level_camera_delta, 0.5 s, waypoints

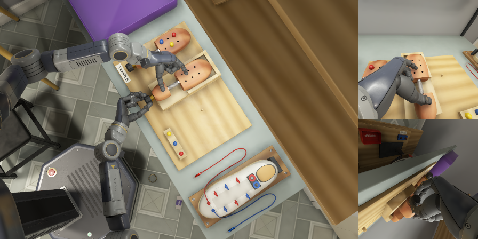R -105 1264 279, 84 15 51, -53 38 76, 24, tips 16 26 124, 24 66 126, 7 65 125, -10 43 56, -22 42 51. L -4 1228 347, 34 75 -57, -80 -8 -59, 61, tips 19 5 124, 15 -97 125, 6 -44 74, -10 -40 66, -21 -39 60. Base. Camera 1329, 1 99 16, 100 -1 0

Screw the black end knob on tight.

R500502501457492475510t500494500i500506500m500506500r500500501l500500500 L500518500504501499485t474479498i498503500m500500500r500500500l500500500 B500500500
